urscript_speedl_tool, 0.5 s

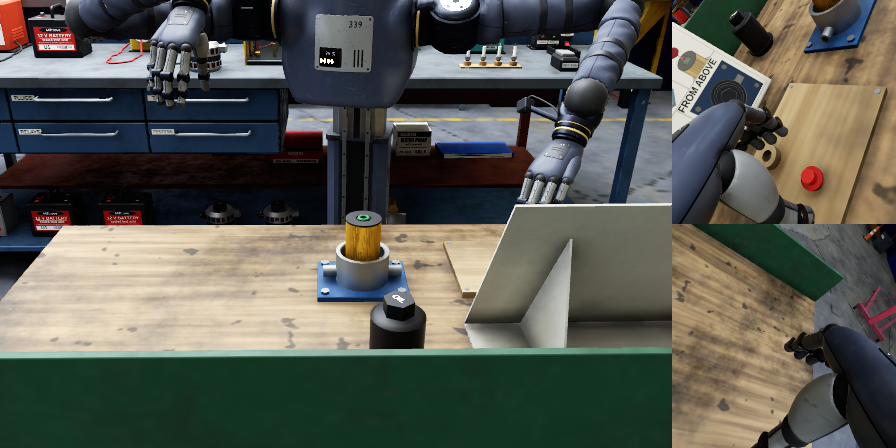R -242 261 1056, 0 100 0, -21 0 -98, 96, tips 15 -12 123, 21 106 124, 4 106 125, -13 107 122, -28 104 102. L 355 466 1011, -4 100 -5, 63 7 77, 77, tips 15 -1 125, 21 -92 126, 4 -92 126, -13 -93 122, -28 -94 107. Camera 551, 0 43 90, 100 -1 0

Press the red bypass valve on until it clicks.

speedl(in_tool([0.000, 0.000, 0.000, 0.00, 0.00, 0.00]), a=5) # right
rq_move(0) # right
set_thumb([0.000, 0.000, 0.000]) # right
set_index([0.000, 0.000, 0.000]) # right
set_middle([0.000, 0.000, 0.000]) # right
set_ring([0.000, 0.000, 0.000]) # right
set_little([0.000, 0.000, 0.000]) # right
speedl(in_tool([-0.001, 0.004, 0.036, 0.00, 0.00, 0.00]), a=5) # left
rq_move(107) # left
set_thumb([0.000, -0.022, 0.000]) # left
set_index([0.000, 0.020, 0.000]) # left
set_middle([0.000, 0.025, 0.000]) # left
set_ring([0.000, 0.024, 0.000]) # left
set_little([0.000, 0.034, 0.004]) # left
